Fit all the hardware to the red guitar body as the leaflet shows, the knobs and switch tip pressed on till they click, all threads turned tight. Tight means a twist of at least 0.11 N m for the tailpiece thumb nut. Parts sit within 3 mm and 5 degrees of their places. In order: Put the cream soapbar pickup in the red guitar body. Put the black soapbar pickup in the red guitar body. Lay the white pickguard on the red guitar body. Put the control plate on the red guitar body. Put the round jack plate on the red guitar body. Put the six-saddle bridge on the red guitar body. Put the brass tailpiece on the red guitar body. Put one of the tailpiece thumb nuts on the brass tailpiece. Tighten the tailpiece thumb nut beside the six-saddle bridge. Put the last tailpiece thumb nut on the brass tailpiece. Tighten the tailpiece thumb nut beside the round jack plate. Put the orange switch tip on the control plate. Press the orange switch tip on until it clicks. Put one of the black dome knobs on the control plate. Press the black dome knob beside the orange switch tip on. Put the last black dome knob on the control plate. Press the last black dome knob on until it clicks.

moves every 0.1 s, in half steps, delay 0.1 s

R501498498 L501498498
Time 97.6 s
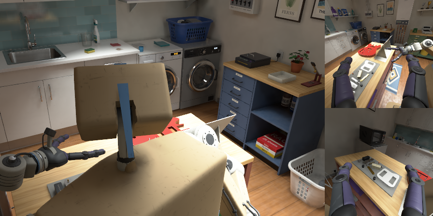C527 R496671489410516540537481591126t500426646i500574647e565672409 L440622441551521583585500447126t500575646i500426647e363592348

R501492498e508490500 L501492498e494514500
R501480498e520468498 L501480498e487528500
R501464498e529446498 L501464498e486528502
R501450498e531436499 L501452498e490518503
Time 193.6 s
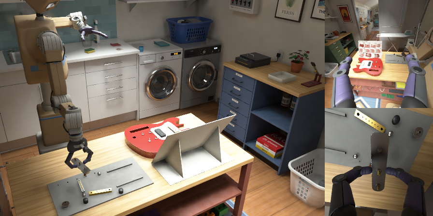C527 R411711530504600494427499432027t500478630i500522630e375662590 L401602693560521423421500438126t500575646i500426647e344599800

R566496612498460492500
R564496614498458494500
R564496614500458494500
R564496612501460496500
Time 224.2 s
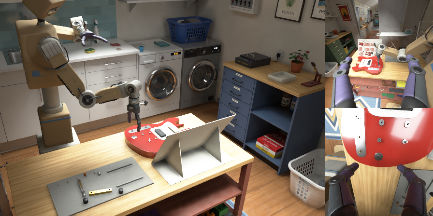C527 R465707615498600499552500415092t500443646i500552647e403662607 L401610693560521423421500438126t500575646i500426647e349622793

Rt500507500i500489500
R496496495500502500500t500508500i500488500
R497498482500508500500t500508500i500488500
R495502462501518502500t500508500i500488500
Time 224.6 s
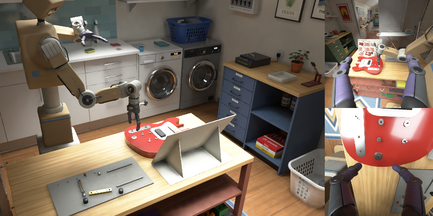C527 R465707614498600499550500413068t500453646i500537647e403662606 L401610693560521423421500438126t500575646i500426647e349622793

R492506440501528502500t500508500i500488500e494502487
R488508420501536502500t500508500i500488500e489504485
R483512403501544502500t500511500i500494500e487504479
R472514387499550504500t500512500i500494500e485504473
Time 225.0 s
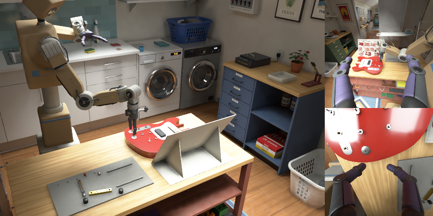C527 R463709600497600501530502405047t500462647i500525647e401663603 L401610693560521423421500438126t500575646i500426647e349622793

R461514374499556504500t500513500e480504469
R450514365497562503500t500503499i500494499e476504463
R436512361496564501500t500512496i500480493e474504462
R424512354496566501500t500505499i500494498e469502459
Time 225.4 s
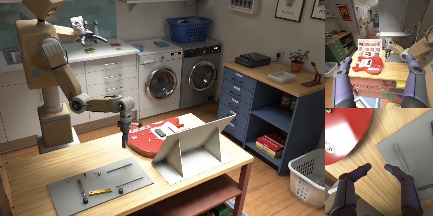C527 R454713573494600503487502401030t500473646i500520646e397664596 L401610693560521423421500438126t500575646i500426647e349622793

R413510359496566501500t500513497i500486495e469500459
R407506367494566500500t500498501i500507502e467500462
R405500381494562500500t500498501i500511503e466500464
R403498394494558500500t500495502e467498466
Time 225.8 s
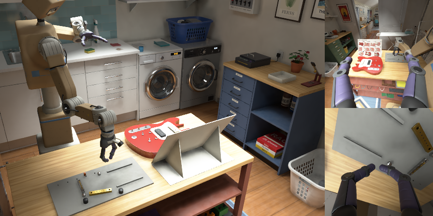C527 R433716540496600504437501422017t500480645i500514644e388664586 L401610693560521423421500438126t500575646i500426647e349622793

R408498411493552498500e468498472
R416494423493546498500e471498475
R427494439495538497500e477498480
R443494457496528499500e483498484
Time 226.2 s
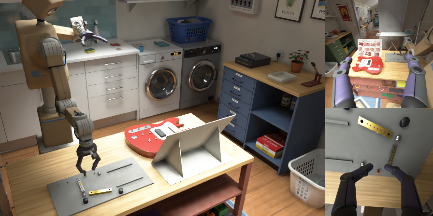C527 R417715525499600502416500445026t500478646i500521646e383664582 L401610693560521423421500438126t500575646i500426647e349622793

R460494471496520499500
R476494484498512499500
hold
hold
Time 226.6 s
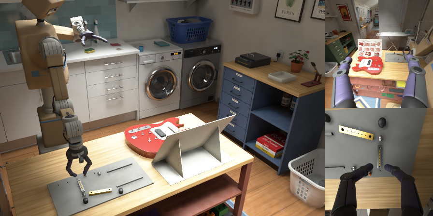C527 R410715519500600500410501457026t500478646i500521646e380664580 L401610693560521423421500438126t500575646i500426647e349622793

hold
R496498501
hold
R496498501
R497498503
hold
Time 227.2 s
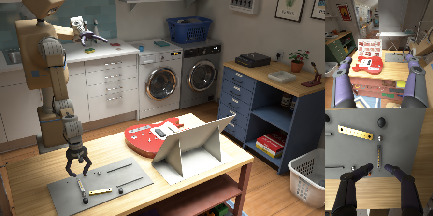C527 R410715519500600500410500457026t500478646i500521646e380664580 L401610693560521423421500438126t500575646i500426647e349622793

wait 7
R498496501
hold
R498496501
hold
hold
hold
hold
hold
R496534501500496500500
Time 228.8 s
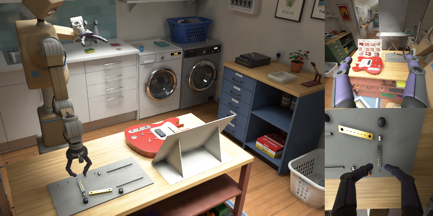C527 R410715519500600500410500457026t500478646i500521646e380664580 L401610693560521423421500438126t500575646i500426647e349622793

R496570501500494500500
R496566501
R496546501
R496534501
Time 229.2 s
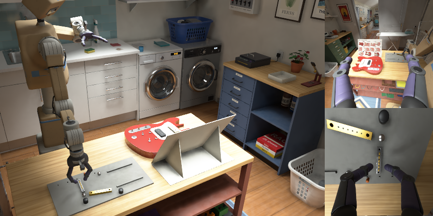C527 R410726519500600501411500454026t500478646i500521646e380664580 L401610693560521423421500438126t500575646i500426647e349622793

R496526501
R496514501
hold
hold
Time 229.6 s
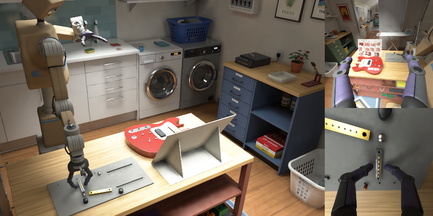C527 R409732519500600500411500454026t500478646i500521646e380664580 L401610693560521423421500438126t500575646i500426647e349622793

hold
Rt500511500i500490500
Rt500505499i500493498
Rt500511496i500483494
Rt500516493i500476489
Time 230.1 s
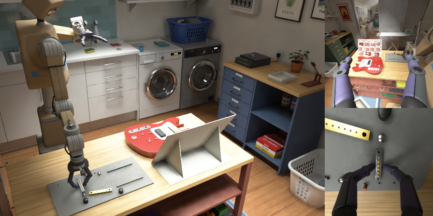C527 R409732519500600500411500454014t500484646i500516646e380664580 L401610693560521423421500438126t500575646i500426647e349622793

Rt500515494i500480491
Ri500482493
Ri500481492
R498496501
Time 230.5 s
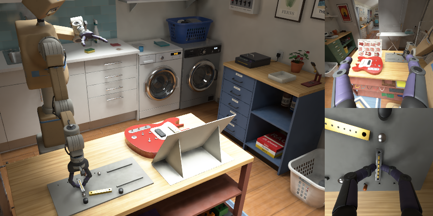C527 R409733519500600500411500454008t500487644i500512644e380664580 L401610693560521423421500438126t500575646i500426647e349622793

hold
R498492501
R498484501
R498472501
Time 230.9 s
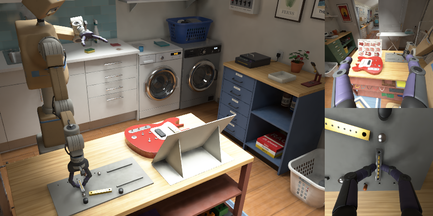C527 R409732519500600500411500454008t500487645i500512645e380664580 L401610693560521423421500438126t500575646i500426647e349622793

R498458501
R498452501
R498450501
R498448501
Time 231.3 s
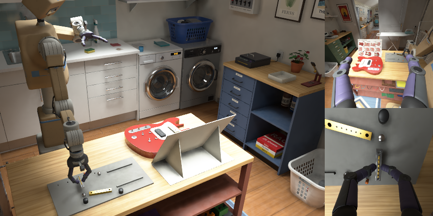C527 R410725519500600500411500454008t500487645i500512645e380664581 L401610693560521423421500438126t500575646i500426647e349622793

R496450501
R496460501
hold
hold
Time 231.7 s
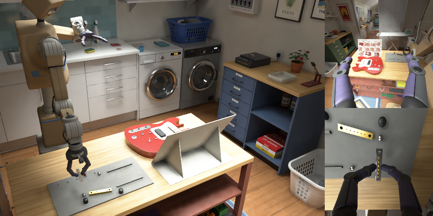C527 R409716519500600500411500454008t500487645i500512645e380664580 L401610693560521423421500438126t500575646i500426647e349622793

R498496501
hold
hold
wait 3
B503500500
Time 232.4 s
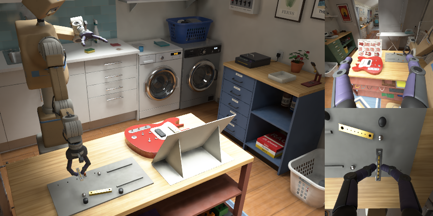C527 R409715519500600500411500454008t500487645i500512645e380664580 L401610693560521423421500438126t500575646i500426647e349622793

B511500500
B522500499
B530499499
B533499500
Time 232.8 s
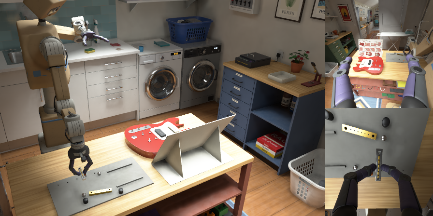C527 R413715521500600500411500454008t500487645i500512645e384664582 L405609695560521423421500438126t500575646i500426647e353622795

B529500500
B522500499
B510500500
hold
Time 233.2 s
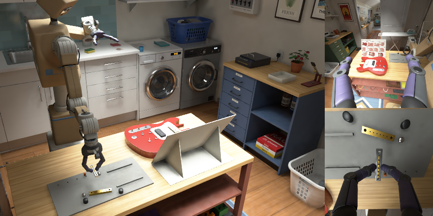C527 R425715527500600500411500454008t500487645i500512645e395664587 L418610701560521423421500439126t500575646i500426647e364622800

hold
hold
hold
hold
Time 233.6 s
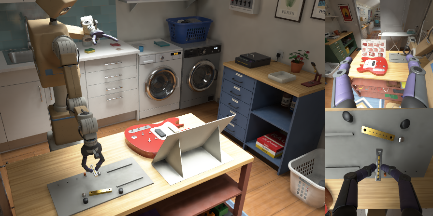C527 R425715526500600500411500454008t500487645i500512645e396664587 L417609700560521423421500439126t500575646i500426647e365622800

hold
hold
R509482516498500499500
R527470534494498495500
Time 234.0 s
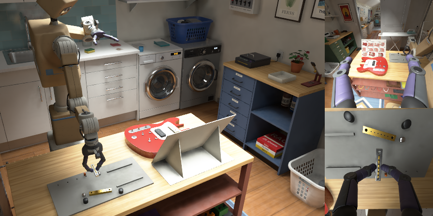C527 R425715527500600500411500454008t500487645i500512645e396664587 L417610701560521423421500439126t500575646i500426647e365622800

R548474554490498495500
R562486573488498495500
R573492588489498493500
R580496597491496492500
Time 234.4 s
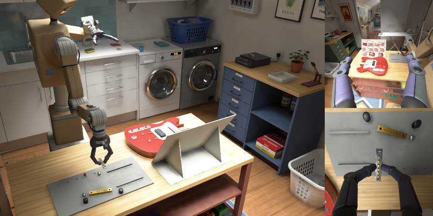C527 R437711540503600492412499453008t500487645i500512645e395669598 L417610701560521423421500439126t500575646i500426647e365622800

R579498601492496494500
R577498602494498495500
R575496602
R576496604499498496500
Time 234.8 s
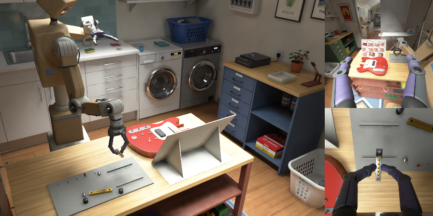C527 R455711561507599486413499451008t500487645i500512645e395670603 L417610701560521423421500439126t500575646i500426647e365622800

R575496609501498498500
R571496608504498501500
R569496609507500502500
R567496609509500503500
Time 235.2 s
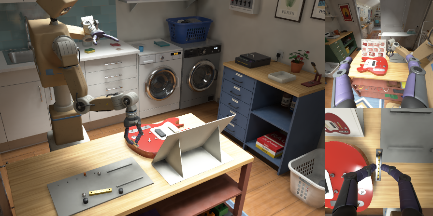C527 R469711581507599486413499450008t500487645i500512645e401669604 L417610701560521423421500438126t500575646i500426647e365622800

R565496610512500505500
R561496605514500504500
R553500597514500504500t500512495i500480490
R543506585512500505500
